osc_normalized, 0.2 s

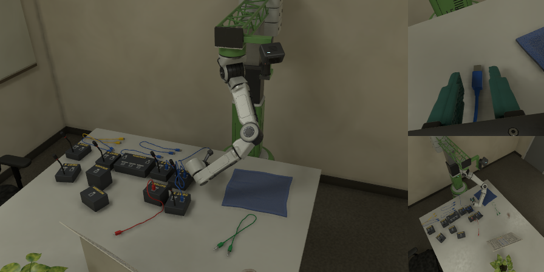R 520 -45 43, -82 21 -53, 25 97 0, 34. Base. Camera 2215 506 1314, -81 -29 -51, -32 95 -3

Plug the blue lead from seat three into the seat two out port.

[-0.050, 0.003, -0.059, -0.002, 0.002, -0.162, 0.28, 0.000, 0.000, 0.000]
